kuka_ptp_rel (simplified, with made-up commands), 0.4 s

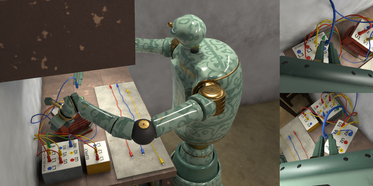R joints 93 30 -64 74 126 -92 -3, 622 -92 301, 18 61 -77, 95 -30 -1, 12. L joints 92 27 -75 66 97 -70 24, 717 134 226, 52 -36 -78, -55 -83 2, 12. Torso joints 298. Base. Camera 474 1096 1020, -11 -82 -56, -99 13 0

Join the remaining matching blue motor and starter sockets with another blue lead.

R: PTP_REL {A1 -8.49, A2 -1.00, A3 1.35, A4 -4.47, A5 -5.71, A6 5.97, A7 -10.01}
R: GRIP(0.2)
L: PTP_REL {A1 -7.73, A2 -0.68, A3 -0.93, A4 -0.35, A5 -7.54, A6 8.36, A7 -2.05}
L: GRIP(0.2)
